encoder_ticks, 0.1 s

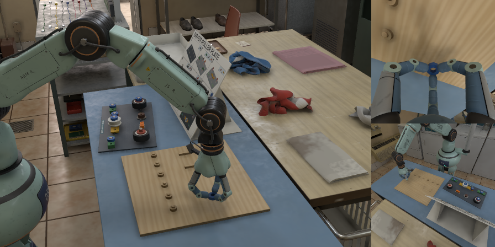R joints 21 50 79 2 48 -17, 560 -214 903, 0 1 -100, 100 -9 0, 21, tips 0 -19 132, 16 9 132, -16 9 132. Torso joints 321. Base. Camera 260 -1212 1685, 20 86 -47, 97 -25 -4
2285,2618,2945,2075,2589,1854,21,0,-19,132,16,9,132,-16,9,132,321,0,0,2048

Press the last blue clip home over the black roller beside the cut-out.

2254,2554,3010,2072,2589,1887,6,0,-15,130,10,6,128,-9,6,128,322,0,0,2048
